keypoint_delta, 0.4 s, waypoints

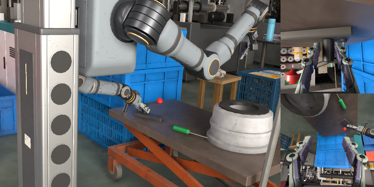R 384 187 1431, -13 80 58, -97 2 -25, 70. L 50 548 1802, 51 58 63, -78 0 63, 32. Camera 594, 1 25 97, 100 -6 0

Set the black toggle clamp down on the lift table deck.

R500499499501500501501500502 L490490485504500497497500503
